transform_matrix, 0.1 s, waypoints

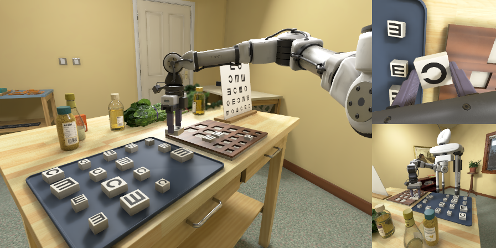R 775 -66 65, 0 0 -100, 32 -95 0, 51. Base. Camera 284 430 288, 63 -72 -29, -75 -66 1
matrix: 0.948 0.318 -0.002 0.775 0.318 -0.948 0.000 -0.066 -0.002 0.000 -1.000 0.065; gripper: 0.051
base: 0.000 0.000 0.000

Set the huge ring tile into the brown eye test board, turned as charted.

matrix: 0.938 -0.346 0.001 0.786 -0.346 -0.938 -0.003 -0.141 0.001 0.002 -1.000 0.064; gripper: 0.041
